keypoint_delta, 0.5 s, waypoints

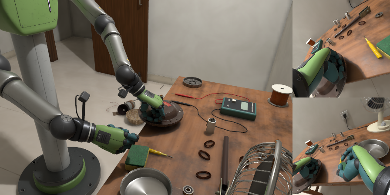R -42 497 618, 53 51 68, 80 -3 -60, 5, tips 18 33 107, 18 61 108, 6 44 74, -10 40 66, -22 39 59. L 40 555 768, 8 100 -2, -97 8 21, 0, tips 17 -35 107, 19 -54 109, 6 -43 73, -10 -40 65, -21 -39 59. Camera 1318, 1 50 87, 100 -1 0

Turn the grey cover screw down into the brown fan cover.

R500500500496500503504500497t500499500i500500500m500500500r500500500l500500500 L499500499501500500502500507t501489494i502511493m500500498r500500497l501500497
